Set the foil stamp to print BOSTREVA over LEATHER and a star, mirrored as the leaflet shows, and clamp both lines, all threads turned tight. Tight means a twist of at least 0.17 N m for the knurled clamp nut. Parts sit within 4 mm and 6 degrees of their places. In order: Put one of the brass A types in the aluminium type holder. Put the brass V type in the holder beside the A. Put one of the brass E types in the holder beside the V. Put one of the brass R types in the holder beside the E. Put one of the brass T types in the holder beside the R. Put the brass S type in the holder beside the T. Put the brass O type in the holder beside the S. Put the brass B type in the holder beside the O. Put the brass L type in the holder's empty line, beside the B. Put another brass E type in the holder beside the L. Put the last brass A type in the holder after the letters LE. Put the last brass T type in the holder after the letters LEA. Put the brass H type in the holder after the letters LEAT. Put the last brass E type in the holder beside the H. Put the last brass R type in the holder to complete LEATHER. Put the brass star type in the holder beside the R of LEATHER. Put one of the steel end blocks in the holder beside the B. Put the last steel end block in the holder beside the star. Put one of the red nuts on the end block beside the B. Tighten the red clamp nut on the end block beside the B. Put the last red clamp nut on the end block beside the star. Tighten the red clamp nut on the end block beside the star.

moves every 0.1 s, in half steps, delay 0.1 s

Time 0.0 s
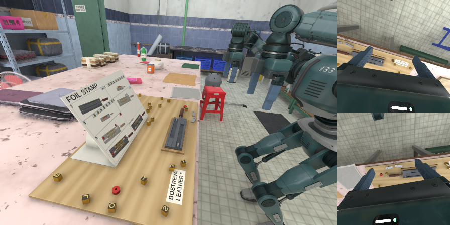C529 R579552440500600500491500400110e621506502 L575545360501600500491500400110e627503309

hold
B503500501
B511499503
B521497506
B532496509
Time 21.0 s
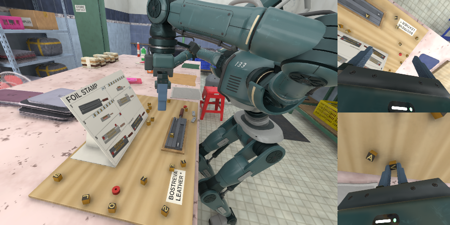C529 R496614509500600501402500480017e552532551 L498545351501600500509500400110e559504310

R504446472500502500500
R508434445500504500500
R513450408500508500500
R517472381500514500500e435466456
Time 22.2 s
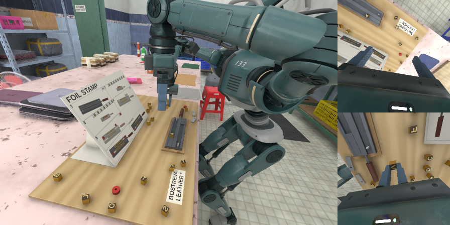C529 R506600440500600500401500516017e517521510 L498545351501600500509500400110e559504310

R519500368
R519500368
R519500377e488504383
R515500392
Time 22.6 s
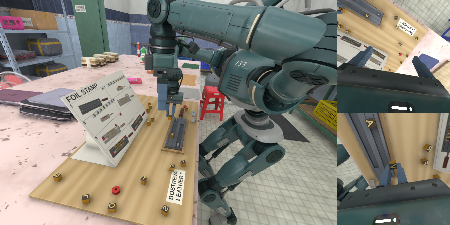C529 R510601415500600501402500518017e511522483 L498545351501600500509500400110e559503310

R509500420
R505500450
R501500478
hold
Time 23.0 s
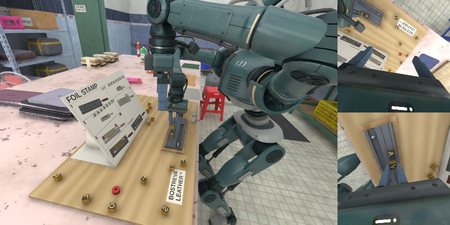C529 R512601400500600500402500518017e512524471 L498545351501600500509500400110e559503310

hold
hold
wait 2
R500506504
R502516505498500499500
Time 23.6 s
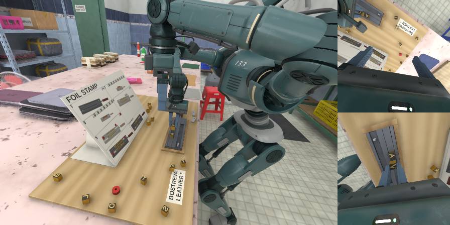C529 R512601400500600500402500518017e512524472 L498545351501600500509500400110e559503310

R501526503
R499532502
R500528500
R500522500
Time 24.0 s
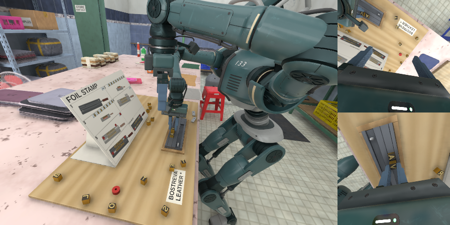C529 R512607401500600499402501518017e511527472 L498545351501600500509500400110e559503310

R500518500
R500514500
R499510497
R498508495
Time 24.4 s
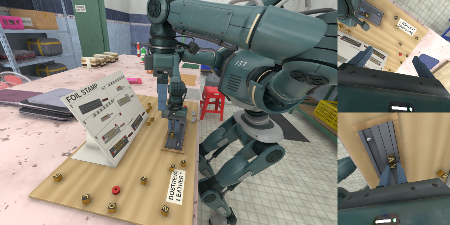C529 R512610400500600499402500518017e511529471 L498545351501600500509500400110e559503310

hold
hold
hold
R500506500500500500510
R500506500500500500508
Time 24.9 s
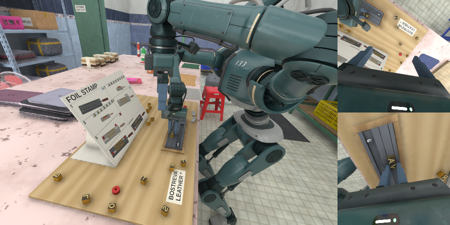C529 R512611400500600499402500518025e511529471 L498545351501600500509500400110e559503310

hold
hold
R500490500
R500476500
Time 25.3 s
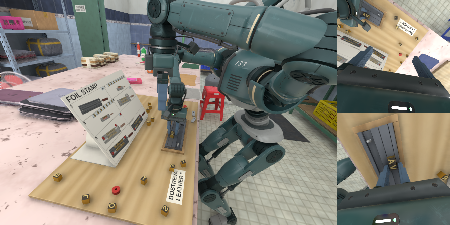C529 R512610400500600499402500518025e511529471 L498545351501600500509500400110e559503310

R492462514
R478450543500498500500
R461456572500494500507
R449474598500488500500
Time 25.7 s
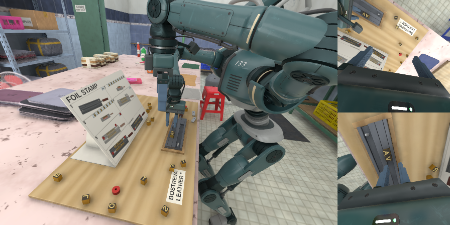C529 R507601408500600499401500516025e511524481 L498545351501600500509500400110e559503310

R441490612503482499500
R438496617502478501500e514496600
R439502615502478501500e520498594
R439504615500478500500e524504587
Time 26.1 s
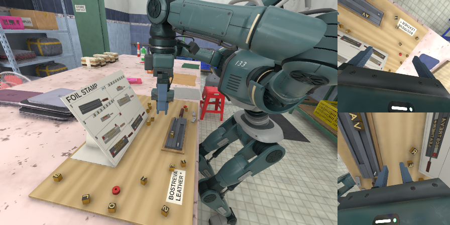C529 R494600433500600499400500501032e514523503 L498545351501600500509500400110e559504310

R438506614501478498500
R437504611502478501500
R435506610502478501500
R432506608503476499500
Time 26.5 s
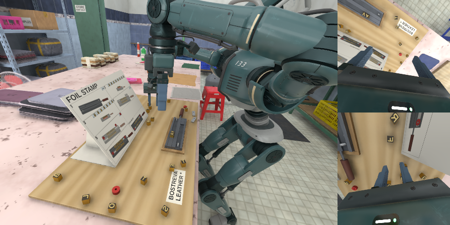C529 R480601458500600500401500484032e520526519 L498545351501600500509500400110e559504310

R426504605500476500500
R421504602500478500500
R415506597502478501500
R407506587502476501500
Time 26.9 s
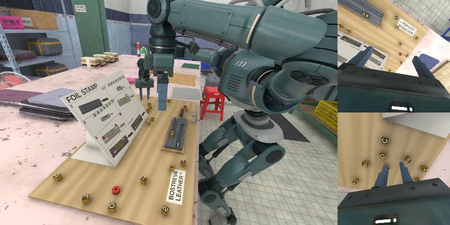C529 R463602480501600500405500468032e522530524 L498545351501600500509500400110e559504310

R408504577502478501500
R414504562500480500500
R427504548500484500500
R447504532501488503500
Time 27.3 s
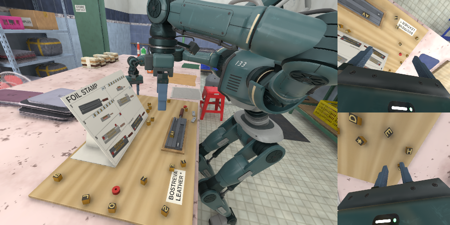C529 R444603496501600500411501454032e516536513 L498545351501600500509500400110e559504310

R468502516501492503500
R485500506
hold
R498500499
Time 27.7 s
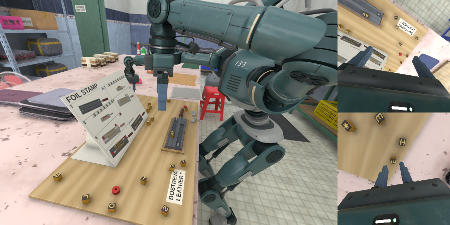C529 R441603497500600500413500451032e514538508 L498545351501600500509500400110e559504310

hold
hold
R499520502
R499538506500502500500
R499546506
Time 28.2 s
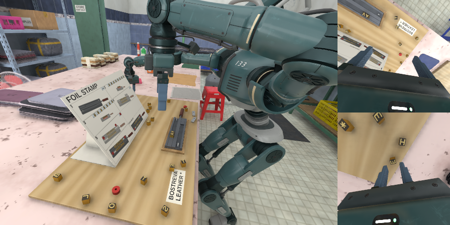C529 R440607498500600500412500452032e514540507 L498545351501600500509500400110e559504310

R499544502
R500530500
R500514500
hold
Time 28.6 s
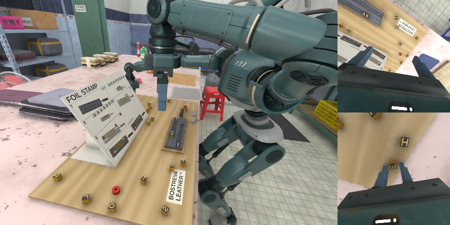C529 R440614498500600500412500452032e514544506 L498545351501600500509500400110e559504310

R500502500
R500502500500500500477
hold
hold
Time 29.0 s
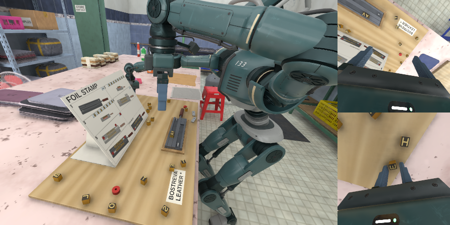C529 R440614498500600500412500452022e513544506 L498545351501600500509500400110e559504310

hold
hold
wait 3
R500484500
R502466497
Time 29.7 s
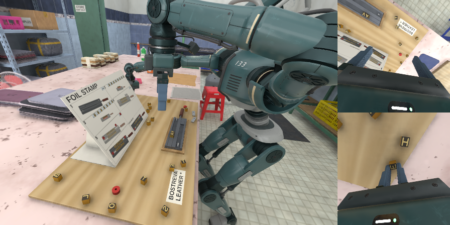C529 R440613498500600500412500452017e514543506 L498545351501600500509500400110e559504310

R517444487
R536432470500502500500e522440554
R558446450502508501500
R577470433500510500500
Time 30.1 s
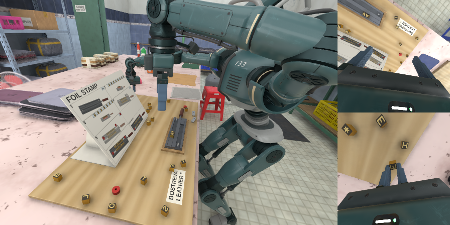C529 R446602494499600500412500453017e518533516 L498545351501600500509500400110e559503310

R587488423498514499500
R593494417498520499500
R595500414501524498500
R594502411501524498500e502478497
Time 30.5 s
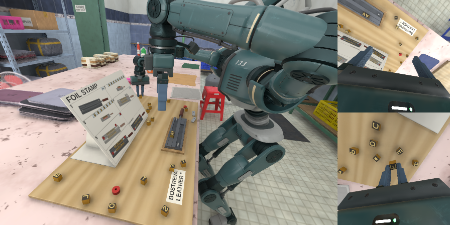C529 R465600477499600500406499465017e522528523 L498545351501600500509500400110e559503310

R589502403498522499500
R585502399498522499500
R580502396498524499500
R576502391498524499500
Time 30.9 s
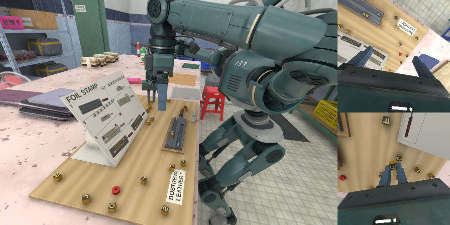C529 R487600453499600500401499484017e519524517 L498545351501600500509500400110e559503310

R569502390498522499500
R565504385500522500500e470490412
R562502383500524500500e473492402
R557502383498524499500e480494394
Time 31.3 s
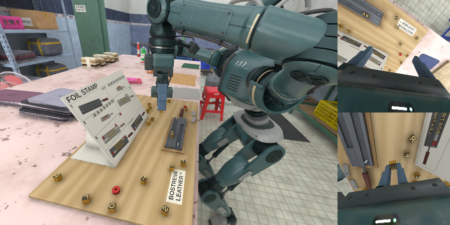C529 R501601428499600501400499501017e513523498 L498545351501600500509500400110e559503310

R553502390498522499500
R549502397498520499500
R538500420498516499500
R524500449500510500500
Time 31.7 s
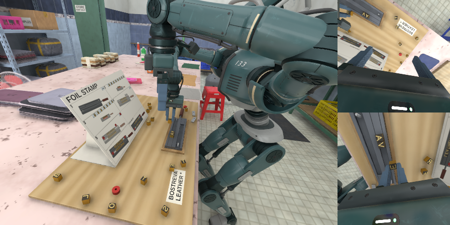C529 R511601408500600500401500515017e511523478 L498545351501600500509500400110e559503310

R512500475
hold
hold
hold
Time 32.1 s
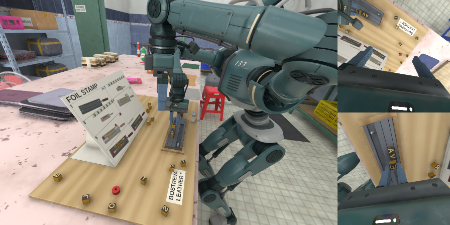C529 R513601404500600501402500518017e512523475 L498545351501600500509500400110e559503310

R500506504497502501500
R501516507
R499526506
R499530502
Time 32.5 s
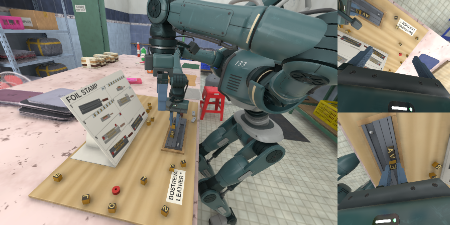C529 R513604405500600499402500519017e511525476 L498545351501600500509500400110e559503310

R500528500
R500522500
R500518500
R498514499
